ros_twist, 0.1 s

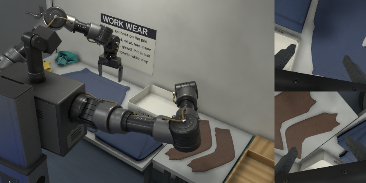R 355 -550 912, 29 7 -95, -68 72 -16, 110. L 524 -64 974, 0 0 -100, 0 100 0, 110. Base. Camera -784 -818 1847, 77 35 -54, 44 -90 5

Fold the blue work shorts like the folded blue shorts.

right_twist: {linear: {x: 0.058, y: 0.056, z: -0.027}, angular: {x: -0.21, y: -0.22, z: 0.84}}
right_gripper: {position: 0.110}
left_twist: {linear: {x: 0.000, y: 0.000, z: 0.000}, angular: {x: 0.00, y: 0.00, z: 0.00}}
left_gripper: {position: 0.110}
cmd_vel: {linear: {x: 0.000, y: 0.000}, angular: {z: 0.00}}
